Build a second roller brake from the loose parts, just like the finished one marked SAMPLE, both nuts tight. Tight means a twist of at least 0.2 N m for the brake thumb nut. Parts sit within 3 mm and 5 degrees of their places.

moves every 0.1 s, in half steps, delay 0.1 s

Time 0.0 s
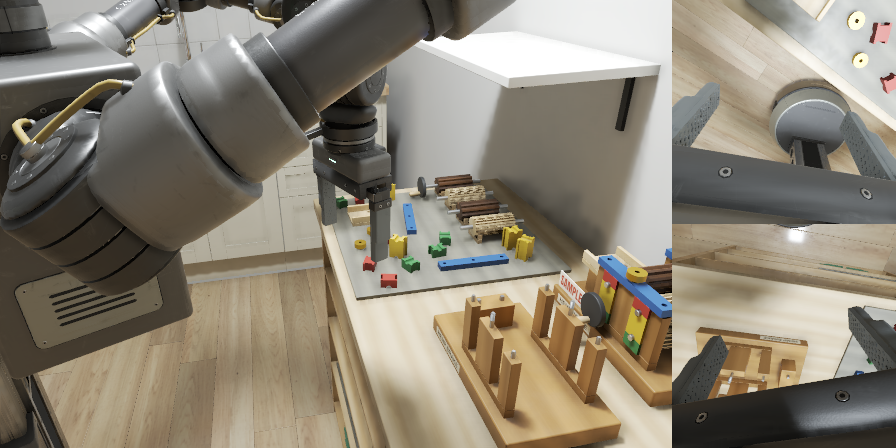C527 R501584397500600500447500585110e536493350 L482593518500600500553500415110e424504523

hold
B500500502
B500500509
B500500519
B500500529
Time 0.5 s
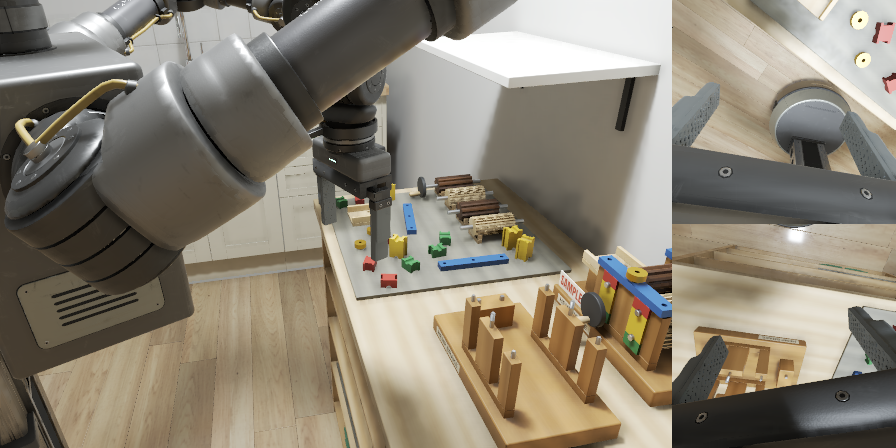C527 R501584399500600500445500584110e537493354 L479593519500600500555500416110e420504524

L496500503 B500500538
B500500546
R499500502 L497500501 B500500554
L497500501 B500500561
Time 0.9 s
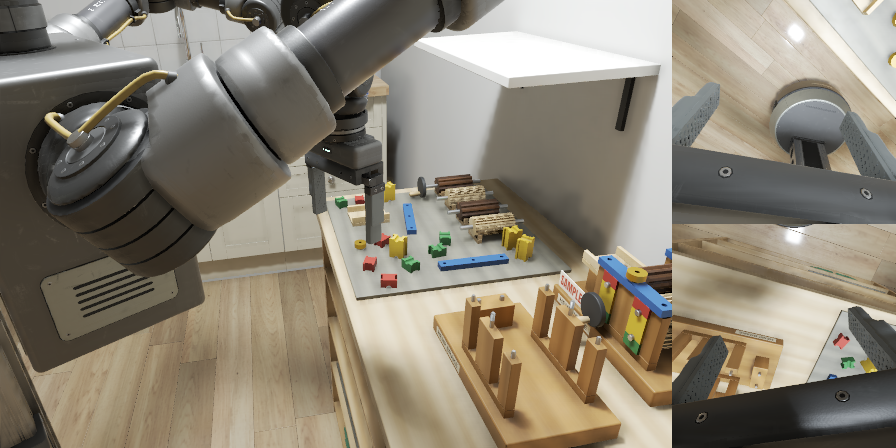C527 R498584409500600500437500577110e539493365 L463593527500600500564500423110e408504524

B500500568
R497498501 B500500573
B500500578
B500500580
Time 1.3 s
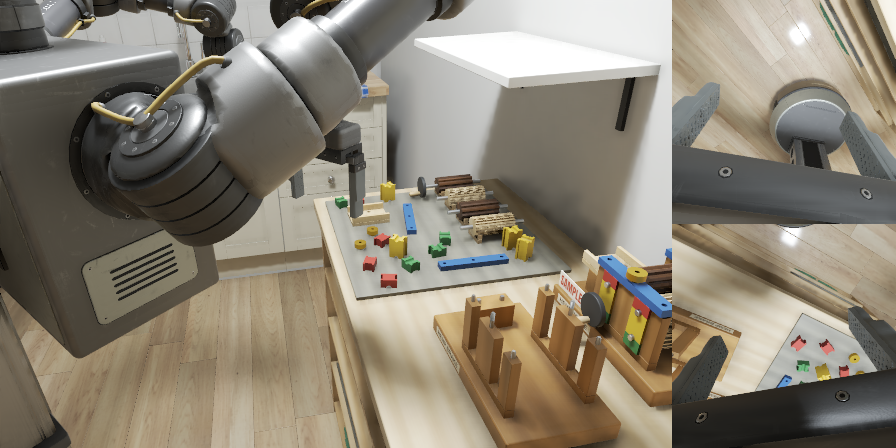C527 R490584427500600500422500563110e539493391 L432593535500600500578500437110e379504522

L498498499 B500500584
B500500584
B500500585
B500500584
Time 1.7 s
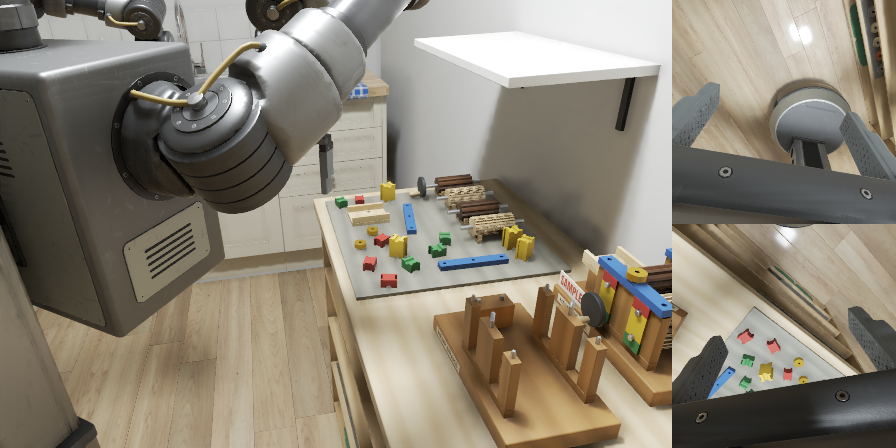C527 R476584446500600500409500542110e532493422 L394593537500600500591500458110e346504512

R498500499 B500500581
B500500579
B500500575
B500500569
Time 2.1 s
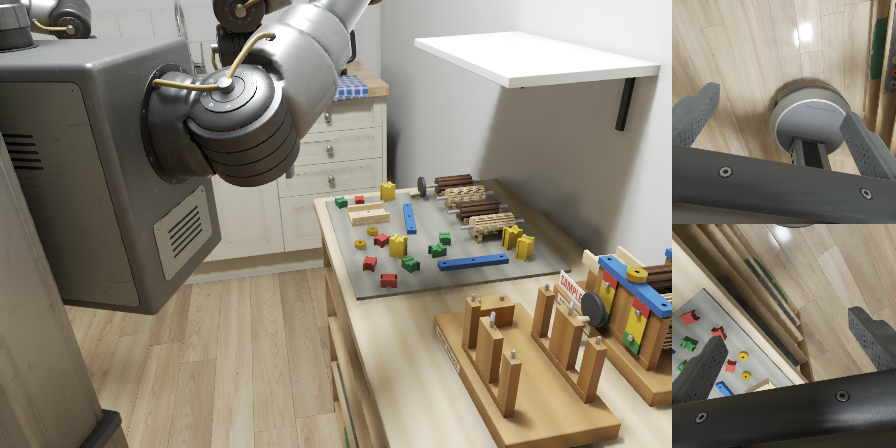C527 R456584462500600500402500517110e514493457 L353593528500600500598500483110e310504488

B500500564
L503500499 B500500557
R503500499 B500500549
B500500541
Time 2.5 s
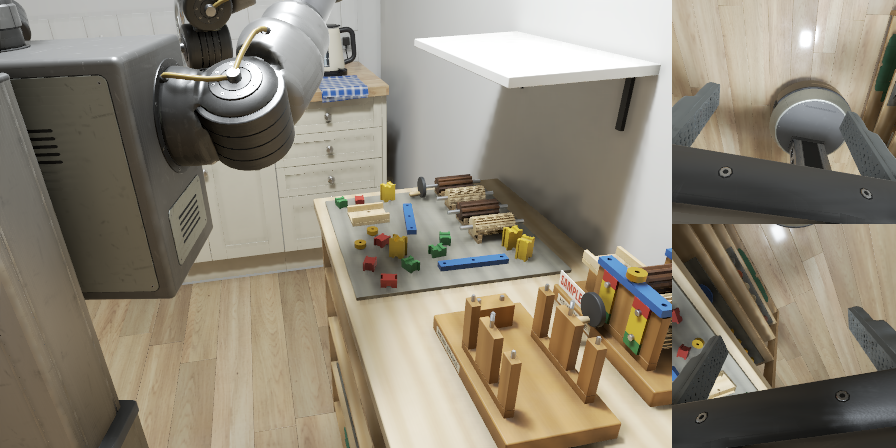C527 R443584468500600500400500502110e502493471 L331593518500600500600500498110e296504474

B500500532
L504498502 B500500523
B500500513
R503500499 L504500502 B501500505
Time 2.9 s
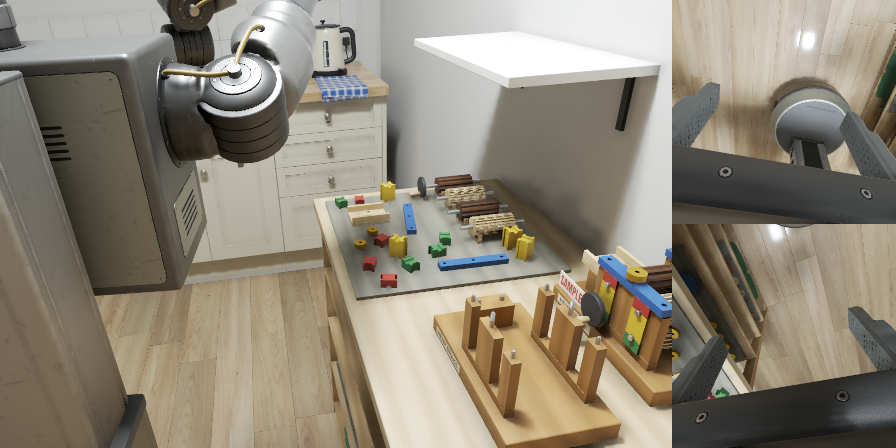C527 R435584471500600500400500493110e493493480 L319593511500600500600500507110e287504463

B507500500
B515500499
B525500499
L499504506 B534500499
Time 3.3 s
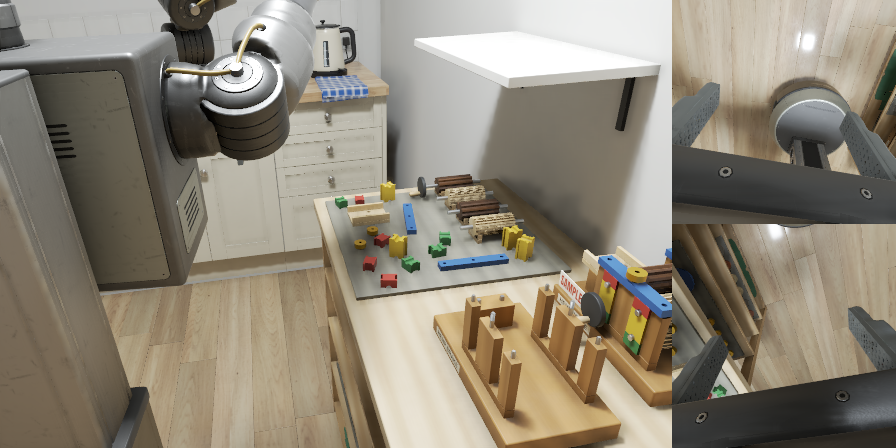C527 R435584476500600501400500493110e492493486 L319593516500600500600500507110e286504468

B543500500
B550500500
B557500500
B562500500
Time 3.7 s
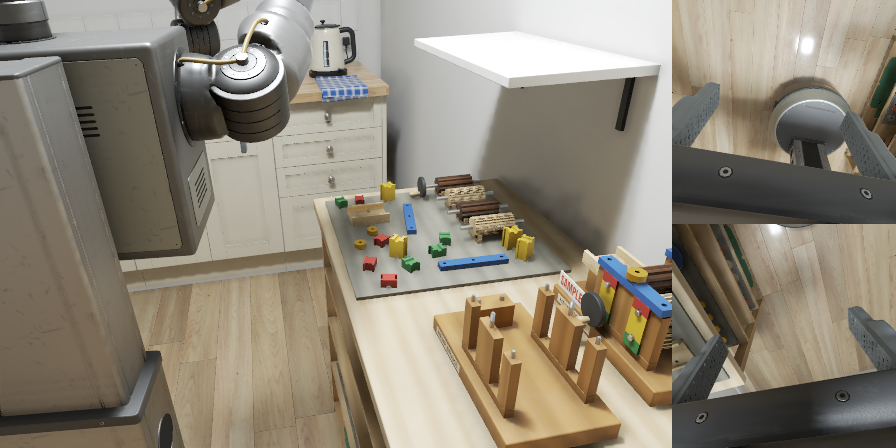C527 R433584497500600500400500493110e490493506 L317593537500600500600500507110e285504488

B567500500
B569500500
B571500500
B573500500
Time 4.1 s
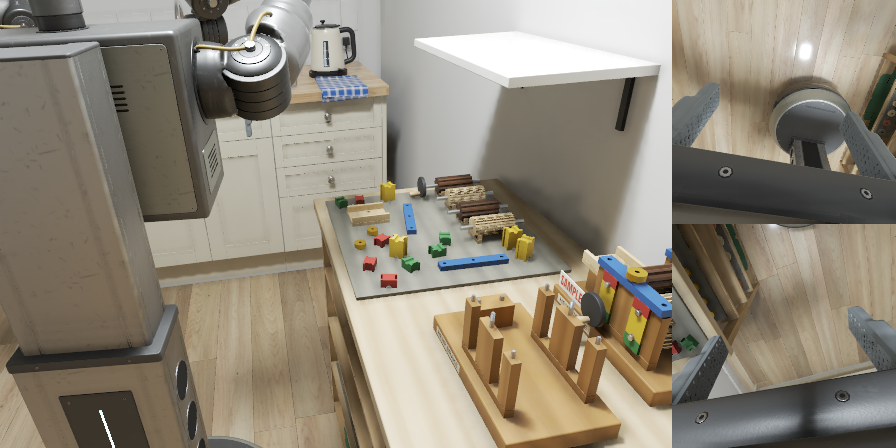C527 R432584522500600500400500493110e489493527 L316593562500600500600500507110e284504509

B572500500
B571500500
B567500500
B562500500
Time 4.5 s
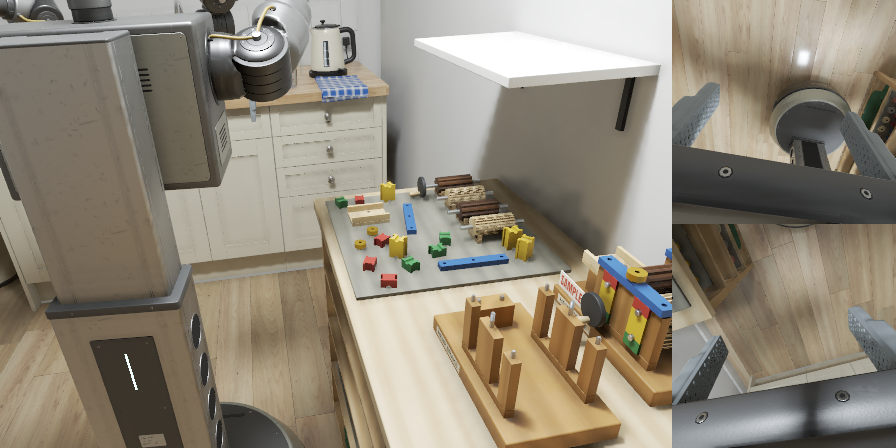C527 R430584552500600500400500493110e487493558 L314594592500600500600500507110e282504539

B557500500
B550500500
B543500500
B535500500
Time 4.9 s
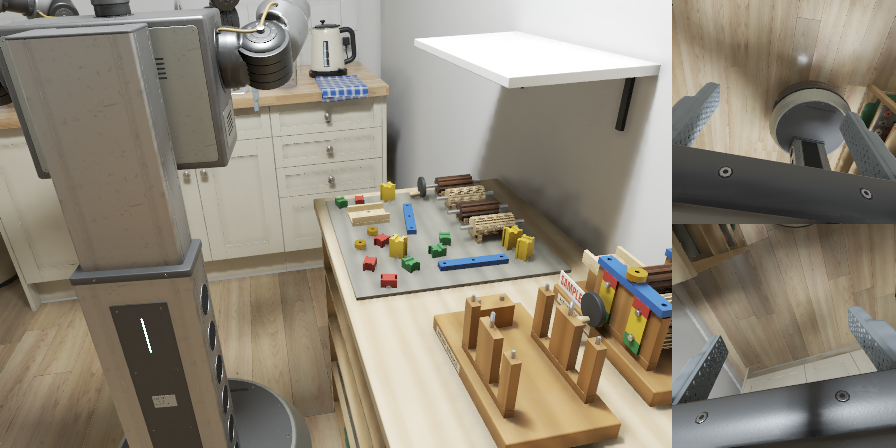C527 R428584575500600500400500493110e485493582 L312594615500600500600500507110e280504563

B525500500
B516500500
hold
B501500496
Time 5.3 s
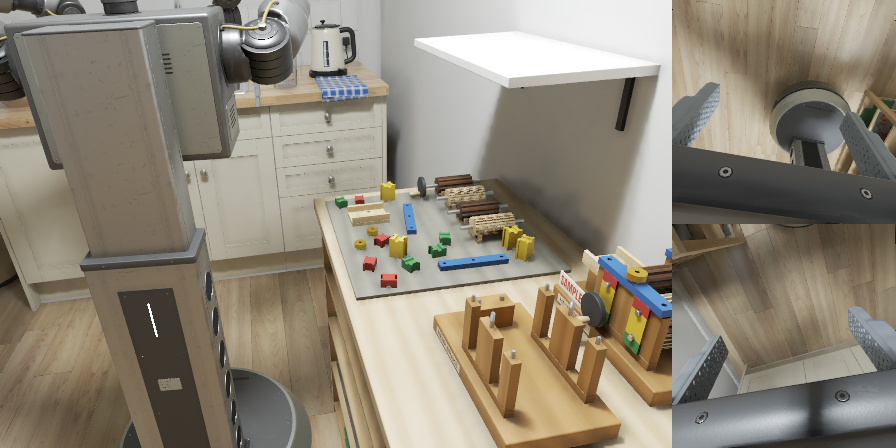C527 R427584585500600500400500493110e484493593 L311594625500600500600500507110e279504575

B499500489
B500500480
L503500504 B500500472
L504500504 B500500464
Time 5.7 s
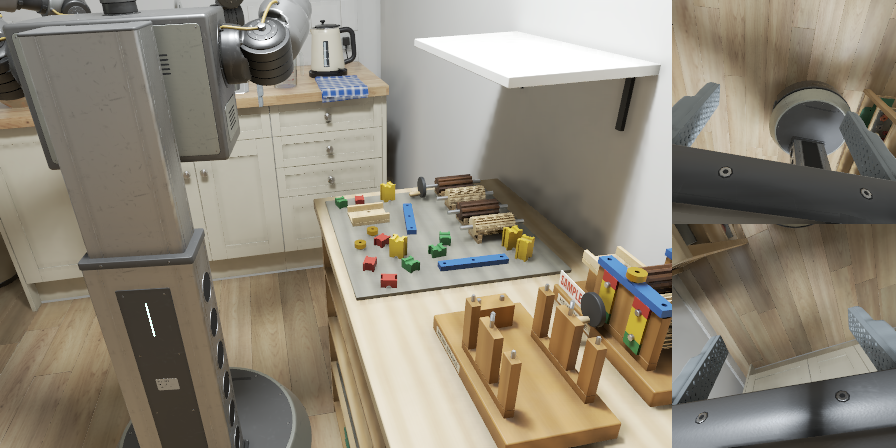C527 R432584582500600500400500498110e489493589 L318593628500600500600500502110e283504581

R504500500 B500500457
B500500450
B500500444
B500500437
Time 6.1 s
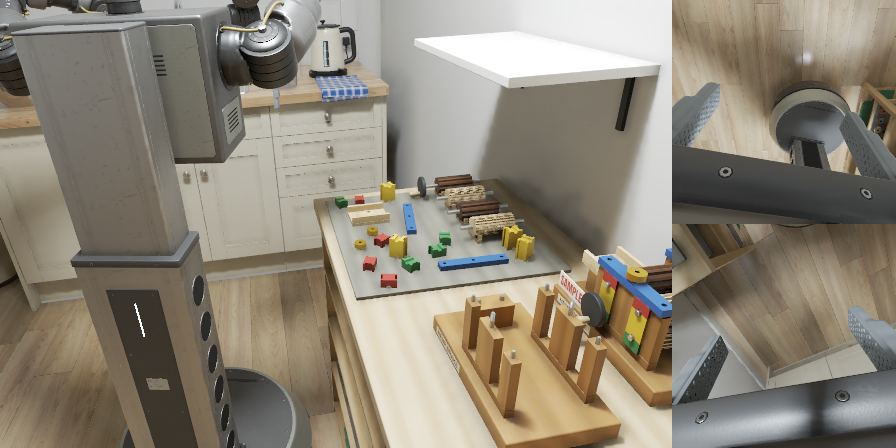C527 R443584578500600500400500510110e499493579 L335593637500600500600500490110e293504592

L502500501 B500500431
B500500426
B500500422
B500500420
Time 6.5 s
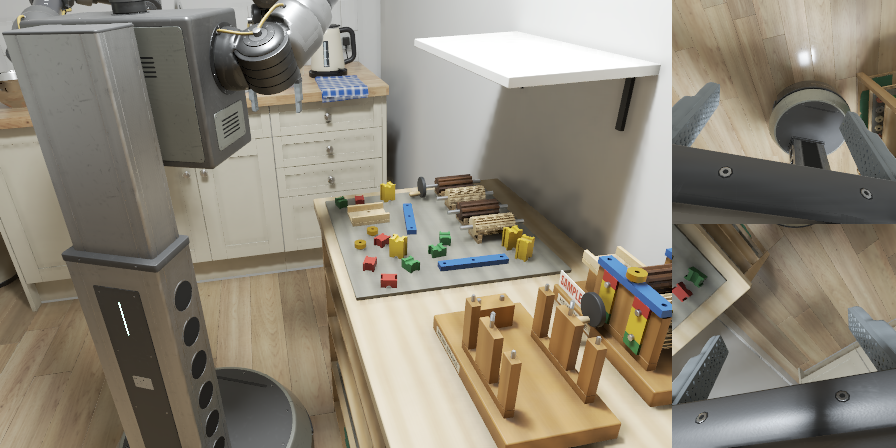C527 R459584567500600500405500530110e514493558 L366593647500600500595500470110e315504611

B500500418
L501500498 B500500414
R501500498 B500500414
B500500414
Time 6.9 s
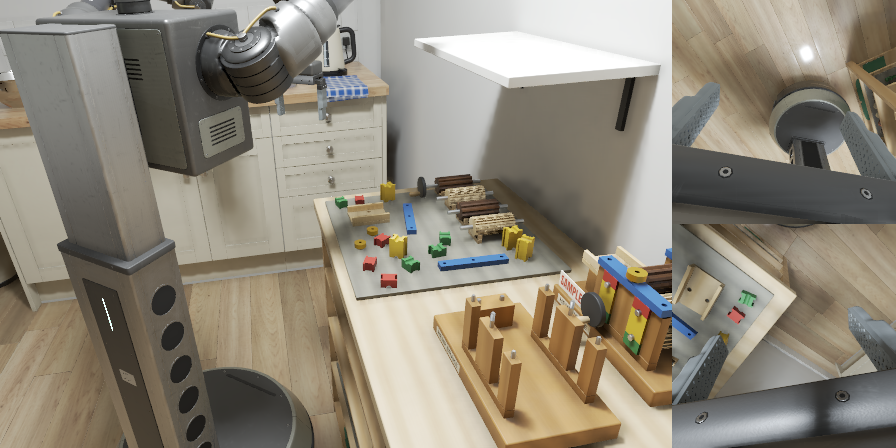C527 R476584550500600500415500552110e526493529 L404593650500600500585500448110e346504627

B500500413
B500500414
B500500417
B500500419
